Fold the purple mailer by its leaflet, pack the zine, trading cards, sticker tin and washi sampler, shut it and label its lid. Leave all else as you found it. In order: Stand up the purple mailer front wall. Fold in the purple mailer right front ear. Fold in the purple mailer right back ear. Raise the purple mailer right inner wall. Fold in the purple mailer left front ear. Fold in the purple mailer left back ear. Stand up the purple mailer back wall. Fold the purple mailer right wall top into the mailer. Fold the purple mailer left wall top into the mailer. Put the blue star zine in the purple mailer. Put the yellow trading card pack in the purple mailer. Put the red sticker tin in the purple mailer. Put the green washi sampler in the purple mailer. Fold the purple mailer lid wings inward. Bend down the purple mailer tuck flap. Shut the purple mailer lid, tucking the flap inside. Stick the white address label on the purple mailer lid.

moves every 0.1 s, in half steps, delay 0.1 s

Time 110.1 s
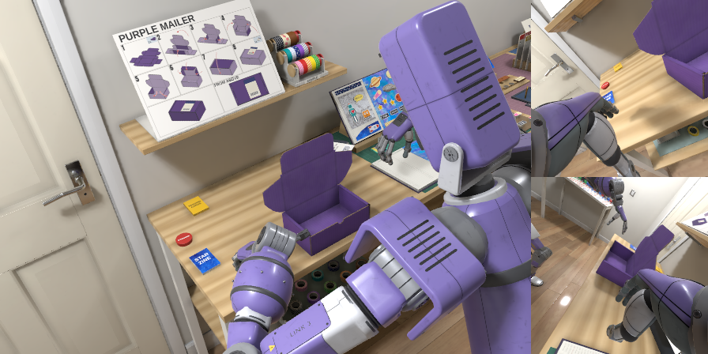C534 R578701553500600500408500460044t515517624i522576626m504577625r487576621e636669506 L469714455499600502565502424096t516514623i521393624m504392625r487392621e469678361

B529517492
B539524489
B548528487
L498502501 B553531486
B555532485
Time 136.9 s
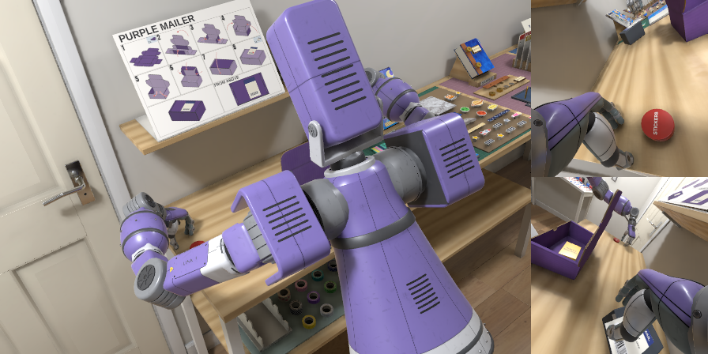C534 R542701581500600500405500469044t515517624i522576626m504577625r487576621e595669529 L407729516500600501455501411050t514489624i524424626m506424625r490460566e418684427

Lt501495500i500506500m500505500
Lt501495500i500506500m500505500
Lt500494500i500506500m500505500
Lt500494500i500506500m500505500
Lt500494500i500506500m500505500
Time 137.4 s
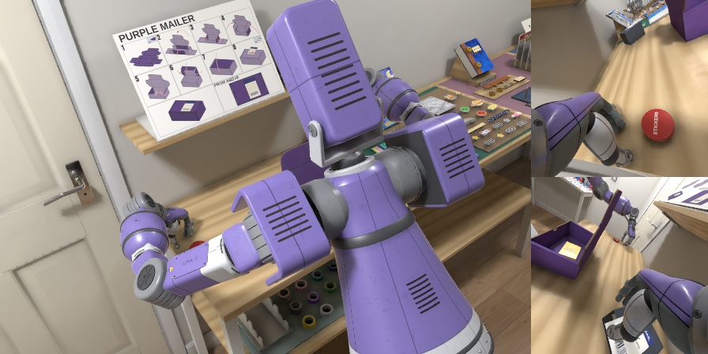C534 R542701581500600500405500469044t515517624i522576626m504577625r487576621e595669529 L407729516500600501455501411037t515485624i524433626m506432625r490460566e418684427

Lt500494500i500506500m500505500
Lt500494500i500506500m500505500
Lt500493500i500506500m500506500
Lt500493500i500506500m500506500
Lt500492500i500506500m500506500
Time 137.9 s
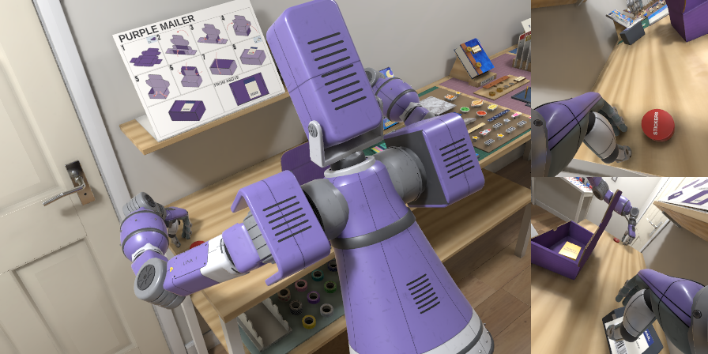C534 R542701581500600500405500469044t515517624i522576626m504577625r487576621e595669529 L407729516500600501455501411023t515479625i524442626m506440626r490460566e418684427

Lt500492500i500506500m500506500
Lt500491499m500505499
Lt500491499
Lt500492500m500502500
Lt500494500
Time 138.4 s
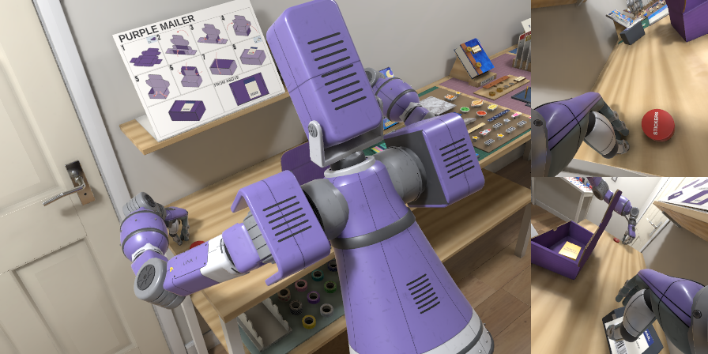C534 R542701581500600500405500469044t515517624i522576626m504577625r487576621e595669529 L407729516500600501455501411005t515469625i524450626m506449625r490460566e418684427

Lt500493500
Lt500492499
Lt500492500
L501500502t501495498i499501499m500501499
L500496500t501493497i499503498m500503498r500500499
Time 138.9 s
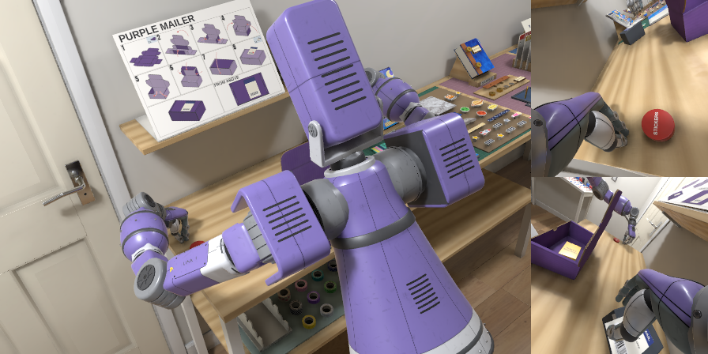C534 R542701581500600500405500469044t515517624i522576626m504577625r487576621e595669529 L407729516501600501455501411000t515461625i524450626m506450626r490460566e418684427

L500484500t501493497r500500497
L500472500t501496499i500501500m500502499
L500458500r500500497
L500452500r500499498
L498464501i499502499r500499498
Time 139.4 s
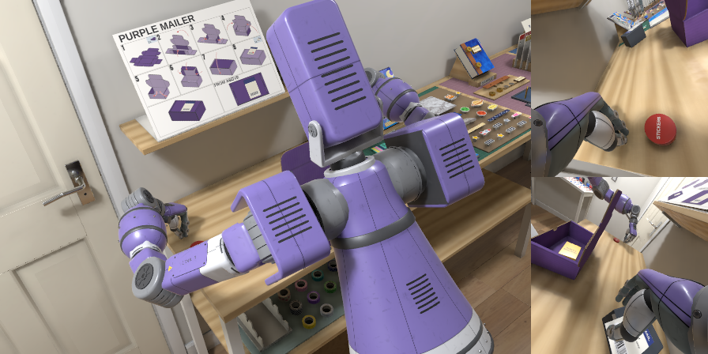C534 R542701581500600500405500469044t515517624i522576626m504577625r487576621e595669529 L407724516501600501455502411000t515459624i524450625m507450625r490460563e417682426

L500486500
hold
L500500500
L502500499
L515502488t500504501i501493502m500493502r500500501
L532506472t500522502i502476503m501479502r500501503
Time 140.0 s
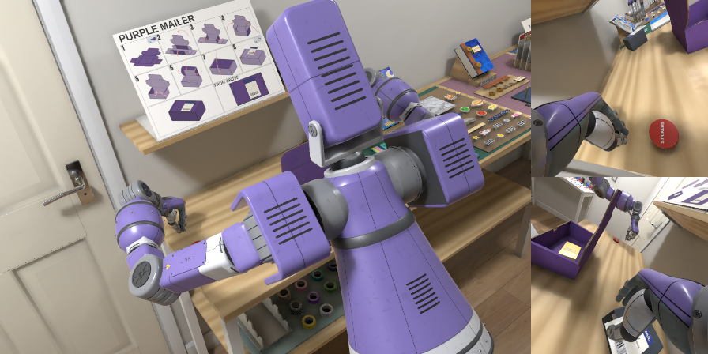C534 R542701581500600500405500469044t515517624i522576626m504577625r487576621e595669529 L407719516501600502455502411000t515459624i523450625m507450625r490459561e417681426

L541508462t500533501i501463501m500466501r500501505
L541508462t500531499i500473499m499473499
L542508464t500519498i498482497m499480498
L540510465
L525522477
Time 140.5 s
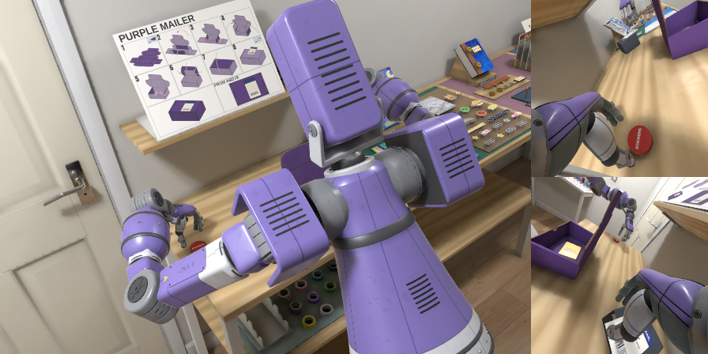C534 R542701581500600500405500469044t515517624i522576626m504577625r487576621e595669529 L417721507500600502455502411064t515494625i524414626m506415626r490460566e416682415

L509536490i500498500
L502540499
L501532502
L500518500
hold
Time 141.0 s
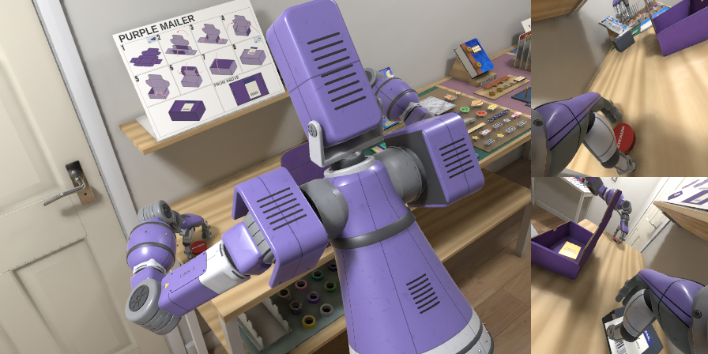C534 R542701581500600500405500469044t515517624i522576626m504577625r487576621e595669529 L420729504501600502455502411072t515497624i524409625m507410625r490460566e418685411

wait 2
L500502500t500497500i500502500m500502500
Lt500494500i500505500m500505500
L500504500m500505500
L501502502t500494500i500505500m500505500
L501500502t500494500i500505500m500505500
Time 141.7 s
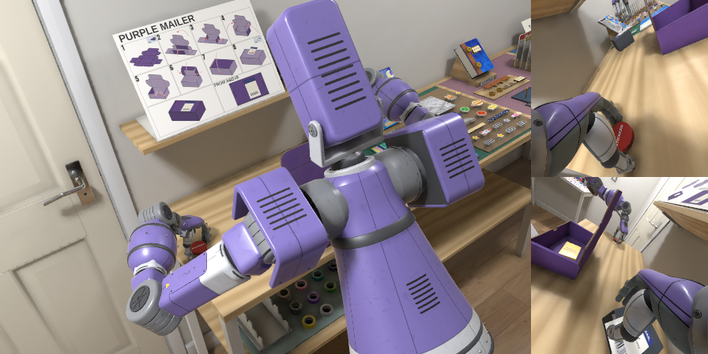C534 R542701581500600500405500469044t515517624i522576626m504577625r487576621e595669529 L420730504500600501455501411066t515495624i523414625m506414625r490460566e418685411

L501494502t500494500i500505500m500505500
L500482500t500495500i500505500m500505500
L500470500t500495500i500505500m500505500
L500458500t500495500i500505500m500505500
L500454500t500496500i500505500m500505500e487478501
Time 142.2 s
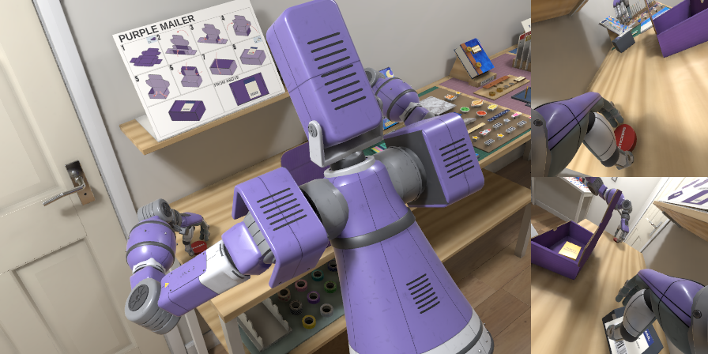C534 R542701581500600500405500469044t515517624i522576626m504577625r487576621e595669529 L420726504501600501455502411051t515487624i523421625m506422625r490460566e417684411

L498466501t500496500i500505500m500505500
Lt500496500i500505500m500505500
Lt500496500i500505500m500505500
Lt500496500i500505500m500505500
Lt500496500i500505500m500505500
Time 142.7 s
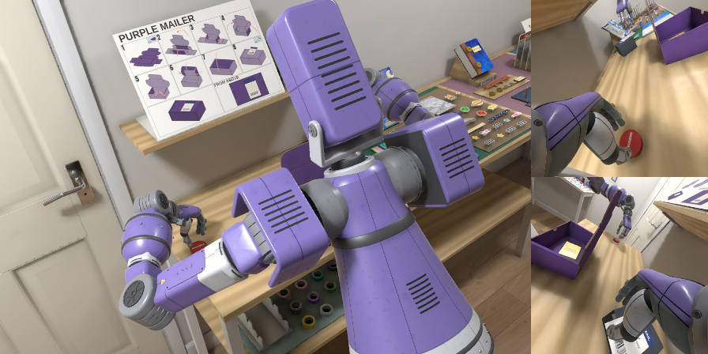C534 R542701581500600500405500469044t515517624i522576626m504577625r487576621e595669529 L420720504501600501455502411037t515481624i523429625m506430625r490460566e415681411

Lt500496500i500505500m500505500
Lt500496500i500505500m500505500
Lt500496500i500505500m500505500
Lt500496500i500505500m500505500
Lt500496500i500505500m500505500
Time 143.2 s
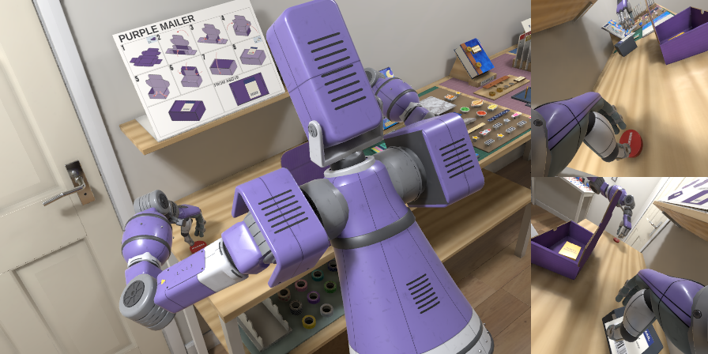C534 R542701581500600500405500469044t515517624i522576626m504577625r487576621e595669529 L420720504501600501455502411023t515475624i523437626m506437625r490460566e415681411

Lt500495500i500505500m500505500
Lt500495500i500506500m500505500
Lt500495500i500506500m500505500
Lt499495500i500506500m500505500
Lt499495500m500504500
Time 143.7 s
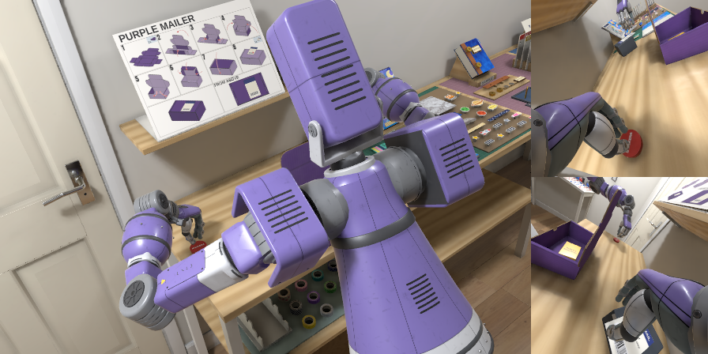C534 R542701581500600500405500469044t515517624i522576626m504577625r487576621e595669529 L420720504501600501455502411008t516469624i524445626m506445625r490460566e415681411

Lt500495500i500503499
L500502500t500501500i500491500m500491500
L500510500t500508500i500485500m500485500
L500518500t500514500i501481500m500482500
L500520500t500517500i500482500m500482500
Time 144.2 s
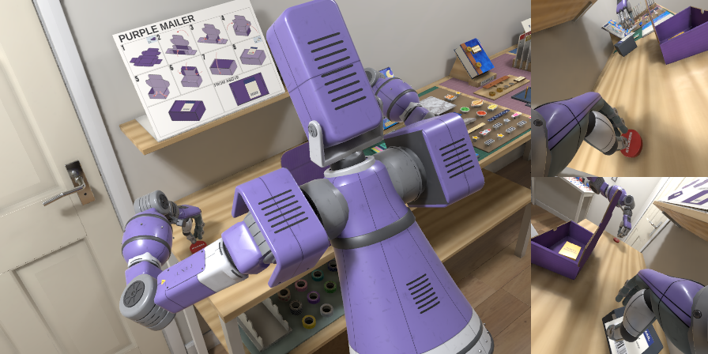C534 R542701581500600500405500469044t515517624i522576626m504577625r487576621e595669529 L420720504501600501455502411010t515466624i524441626m506441625r490460566e416681411

L500520500t500518500i500482500m500482500
L500526500t500518500i500482500m500482500
L500532500t500514500i500487500m500487500
L500530500
L500520500
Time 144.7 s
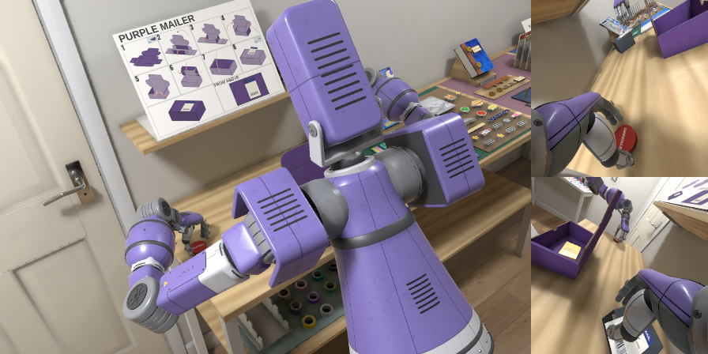C534 R542701581500600500405500469044t515517624i522576626m504577625r487576621e595669529 L420727504501600501455502411064t515492625i524413626m507413626r490460566e417683411

L500512500
hold
hold
Lt500498500i500501500m500502500
Lt500495500i500504500m500505500
hold
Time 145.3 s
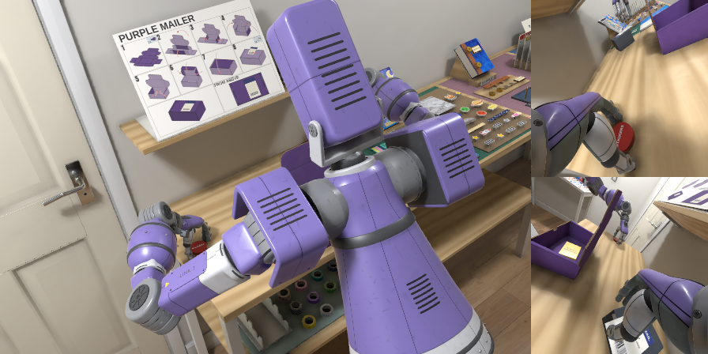C534 R542701581500600500405500469044t515517624i522576626m504577625r487576621e595669529 L420730505500600501455501411070t515496624i524411626m507411625r490460566e418684411

Li500504500m500505500
Lt500495500i500504500m500505500
Lt500495500i500504500m500505500
Lt500495500i500505500m500505500
Lt500494500i500505500m500505500
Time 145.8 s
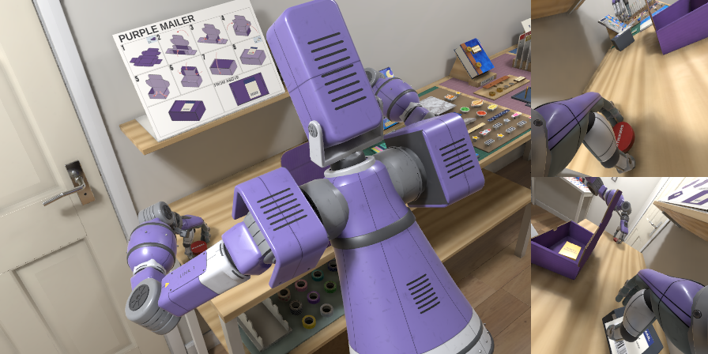C534 R542701581500600500405500469044t515517624i522576626m504577625r487576621e595669529 L420729504500600501455501411061t515494624i524418626m506418625r490460566e418684411

Li500505500m500505500
Lt500494500i500505500m500505500
Lt500494500i500506500m500505500
Lt500494500i500506500m500505500
Lt500494500i500506500m500505500
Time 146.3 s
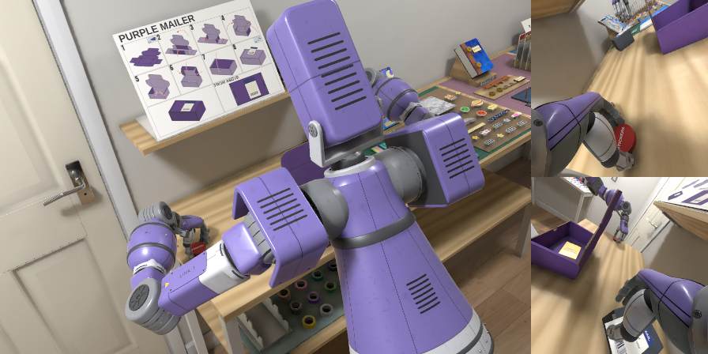C534 R542701581500600500405500469044t515517624i522576626m504577625r487576621e595669529 L420729504500600501455501411050t515491624i524425626m506426625r490460566e418684411

Lt500499500i500507499m500500499
Lt500493500i499503499m500503499
Lt501485499i499505498m500506498r500500497
Lt501479498i499508498m500508498
Lr500500497
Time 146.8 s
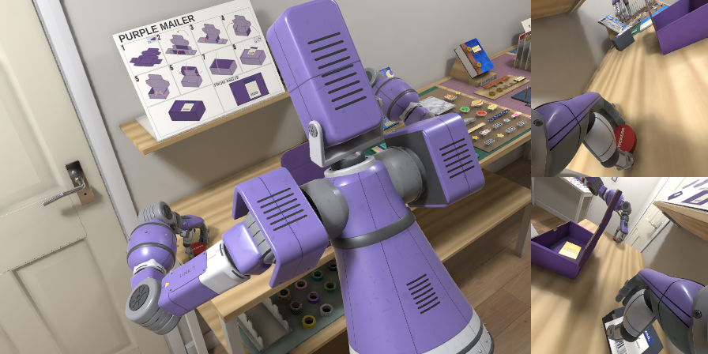C534 R542701581500600500405500469044t515517624i522576626m504577625r487576621e595669529 L420729504500600501455501411046t515490624i524429625m507428625r490460564e418684411

Lt501479498i499509499m499508498r500500497
L500500500
L500496500r500500497
L500486500
L500474500m500509497r500499497
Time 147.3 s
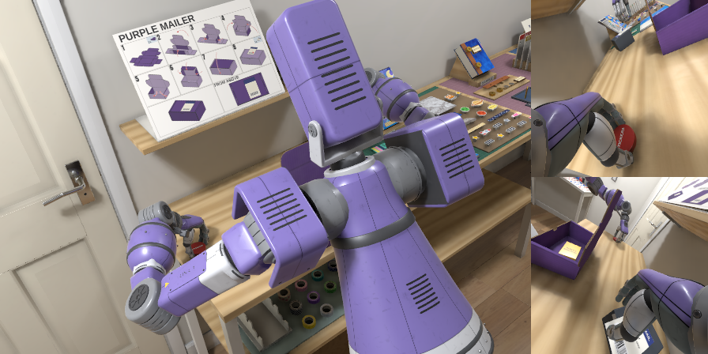C534 R542701581500600500405500469044t515517624i522576626m504577625r487576621e595669529 L420729504501600501455501411045t515488625i524429626m506428625r490460560e417684411

L500460500
L500450500
L500464500i498510497r500499498
L500484500
hold
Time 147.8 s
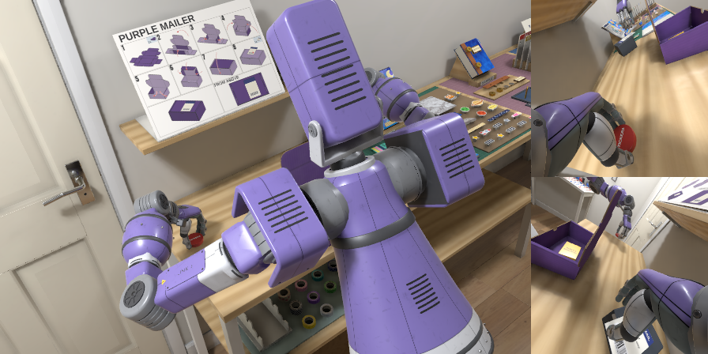C534 R542701581500600500405500469044t515517624i522576626m504577625r487576621e595669529 L420720504500600502455502411045t515488625i524429626m506428625r490458556e416681411

hold
L542472488500502500500
L587444476500504500500
L609432470500506500500
L611436470500508500500
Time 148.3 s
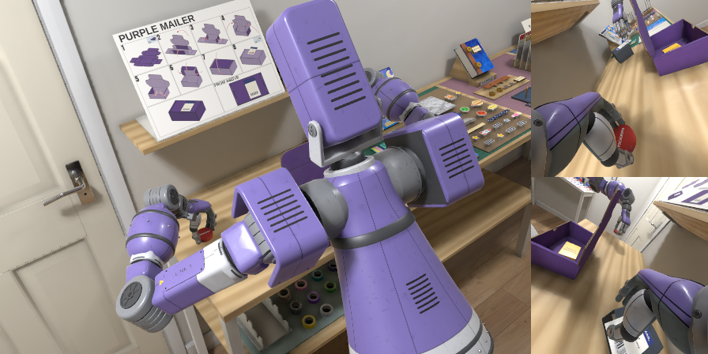C534 R542701581500600500405500469044t515517624i522576626m504577625r487576621e595669529 L432712501500600502453502412045t515489625i524429625m506428625r490458556e415679409

L613442471499510498500
L614452473497512499500
L621462474497518499500
L627470478500522500500
L627480491500526500500
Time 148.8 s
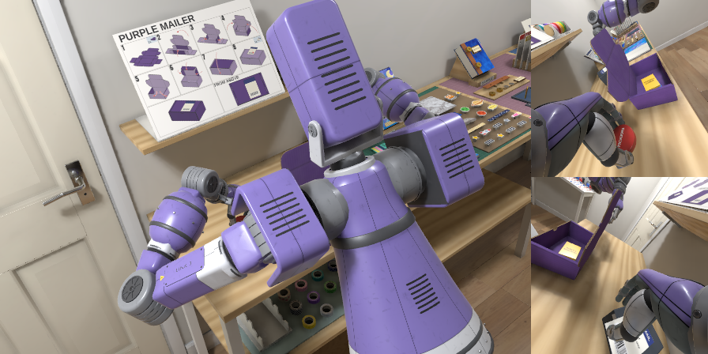C534 R542701581500600500405500469044t515517624i522576626m504577625r487576621e595669529 L462699494500600501443501418045t515489625i524429625m506428625r490458556e415679413

L624488505497526499500
L627496521497524499500
L623502533500522500500
L617514546500516500500
L608528556500510500500
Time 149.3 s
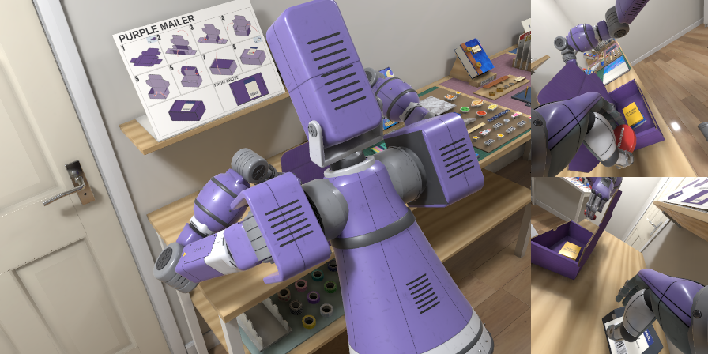C534 R542701581500600500405500469044t515517624i522576626m504577625r487576621e595669529 L495698498499600500427500432045t515489625i524429625m506428625r490458556e425688441

L595548566
L579566570501500497500
L558590559501496497500
L540604542
L520582522
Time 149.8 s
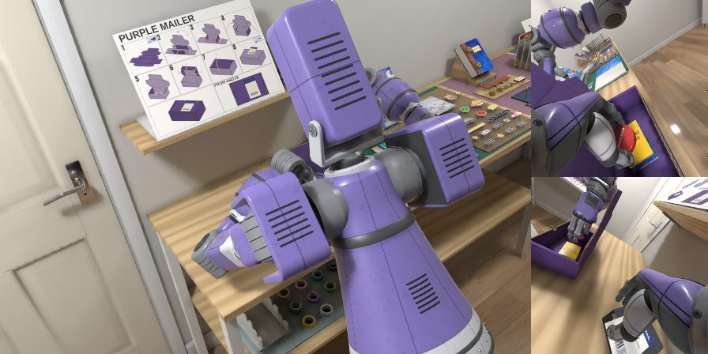C534 R542701581500600500405500469044t515517624i522576626m504577625r487576621e595669529 L517715514500600499426499433045t515489625i524429625m506428625r490458556e444695457

L504546509
L498522501
L497512499
L498508501
hold
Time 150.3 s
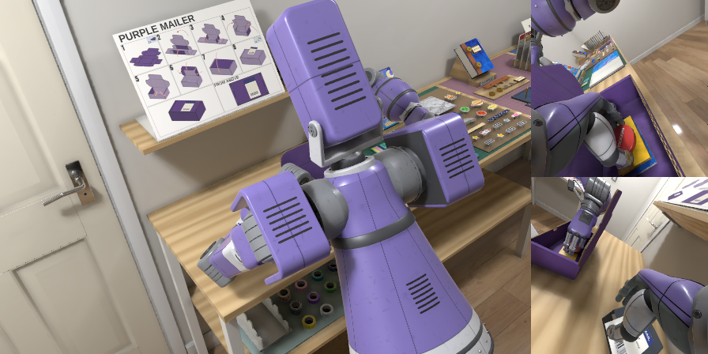C534 R542701581500600500405500469044t515517624i522576626m504577625r487576621e595669529 L518724516500600500426500433045t515489625i524429625m506428625r490458556e447699454

hold
hold
R509500512500524500500t500495500i499506500m500505500r500506500 Lt500490499i500504499m500504499r500499500
R518500525500548500500t500489500i499511500m500511500r500512500 L500502500t500499500i500501500m500501500r500499500
R527502530500560500500t500484500i500516499m500515500r500516500 Lt500501500i500499500m500499500r500501500
R526504528501562502500t500482500i500517499m500517500r500517500 Lt500501500i500498500m500498500r500501500
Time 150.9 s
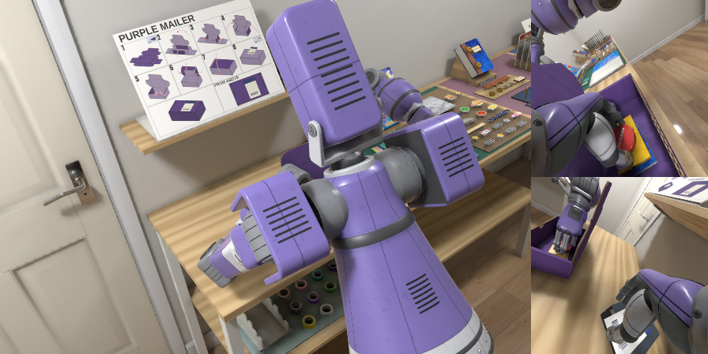C534 R543701584500600500401501485054t515513624i521582626m504582625r487582621e598669527 L518724516500600500426500433046t515489625i524429625m506428625r490457556e447699454

R525504527501562502500t500485500i500515500m500515500r500514500 Lt500501500i500498500m500498500
R525504525501558502500m500509500 L497492499t500502500i500497500m500497500
R527506524500560500500r500504500 L493452492t500507500i499487500m500487500r500501504
R528508523500560500500 L483410483501502502500i500486500m500486500r500501505
R528510523502560499500 L460402464503510501500t500503500m500490500r500500507
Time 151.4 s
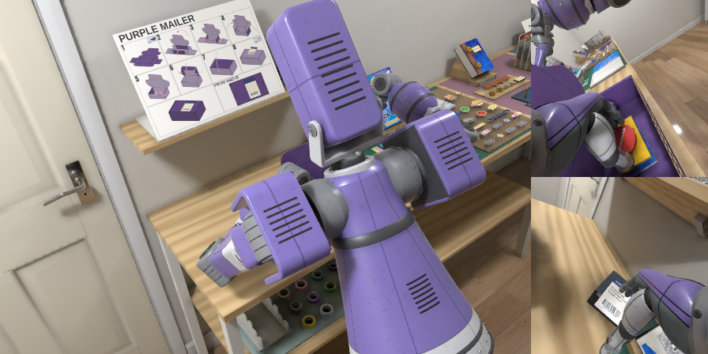C534 R550703591500600500408500540095t515492624i521602625m504601625r487602622e608671521 L518721516500600500426500433056t514493625i524423626m506422625r490459557e446698455

R528512521503558501500 L438418447505516502500t501498500m500497500r500501506
R526512522501560502500 L424430437507520502500
R528512521500562500500 L414432439507524502500r500500503
R528514521500560500500 L409436450507526502500t500499500
R528518521500558500500e501502497 L403436461508526503500r500500501
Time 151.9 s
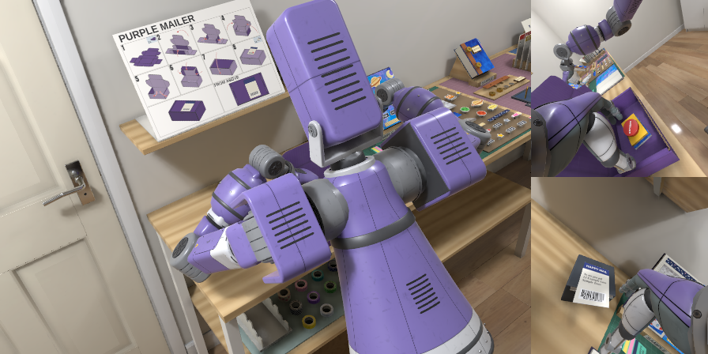C534 R558705597501600501443499582095t515492624i521602626m504602625r487602622e614671518 L502699503499600506417503444067t515495625i524412625m506412625r490460565e431689449

R526518522500560500500 L399436473508524503500
R527518524500562500500 L394436481507522502500
R526520522500560500500 L391442491505520502500
R526520522500558500500 L390444498505520502500
R527520524502558499500 L389448501505522502500
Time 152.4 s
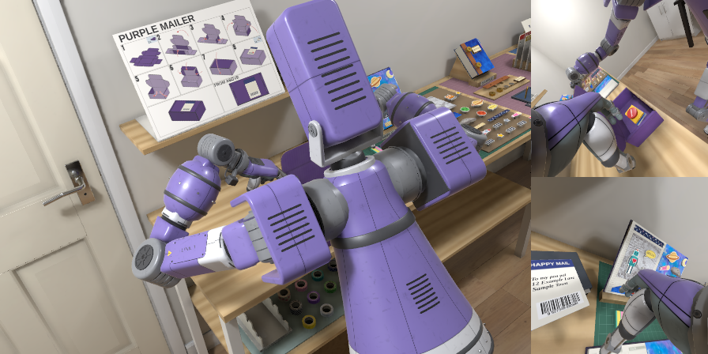C534 R565710603501600501494499600095t515492624i521602626m504602625r487602622e611673518 L475682496499599514407504463067t515494625i524412625m506412625r490460566e416676435

R527522524502560499500 L393452501507520502500
R524522523500560500500 L434472500505512502500
R524524523500560500500 L475490501
R527522524500560500500
R527522524502560499500
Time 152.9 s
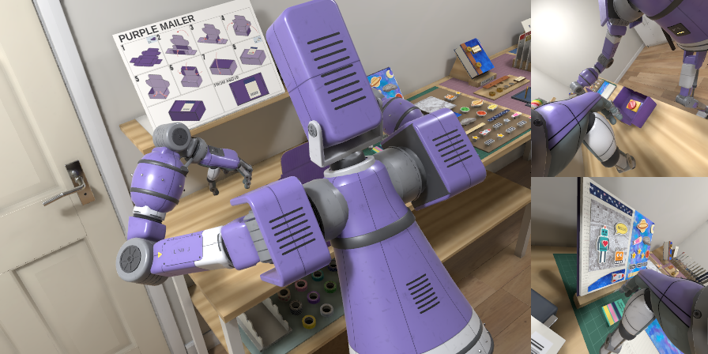C534 R572716609501600501547499588095t515492624i521602626m504602625r487602622e600677523 L455673496500598519403505476067t515494625i524412625m506413625r490460566e412670430

R525522525502560499500
R521520522500556500500
R513512512500534500500
R506504504
hold
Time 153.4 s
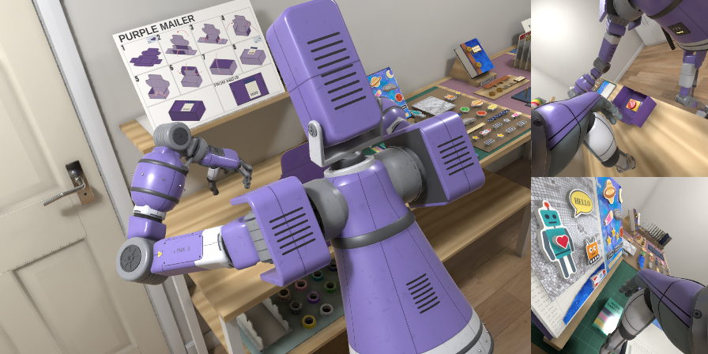C534 R578721614501600501583499556095t515492624i521602626m504602625r487602622e584676529 L455673497500598518403504476067t515494625i524412625m506413625r490460566e412670430

R500500500
hold
hold
R502502499
hold
R503502501500502500500
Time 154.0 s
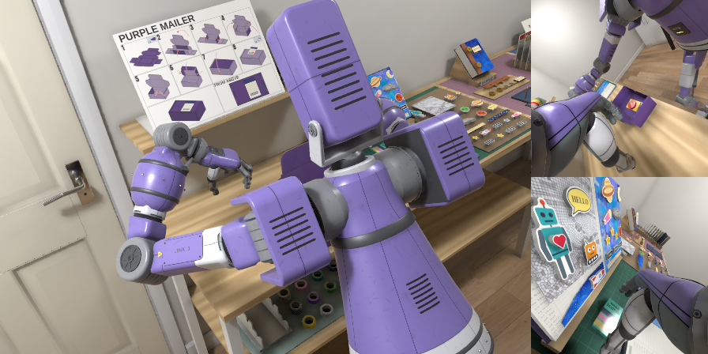C534 R579721614501600501583498556095t515492624i521602626m504602625r487602622e584676529 L455673496500598518403504476067t515494625i524412625m506413625r490460566e412670430

hold
R498500501
hold
hold
Rt500499500i501501500m501501500r500492501
Rt500497499i502503499m501503500r500464494
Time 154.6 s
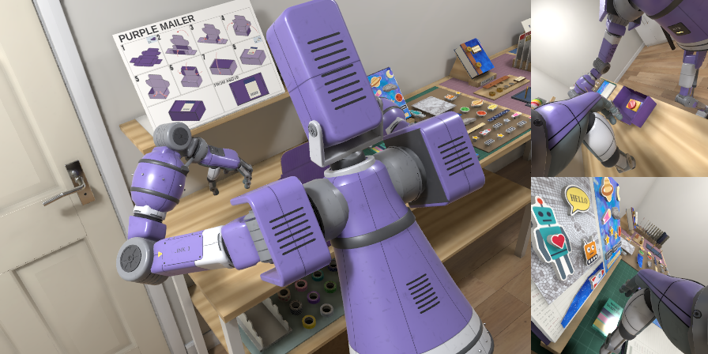C534 R579721615501600501583498555095t515492624i521602626m504602625r487602622e584676529 L455673496500598518403504476067t515494625i524412625m506412625r490460566e412670430

Rt500496499i503504499m502504500r502444472
Rm502504500r503451448
hold
hold
Rr500499493
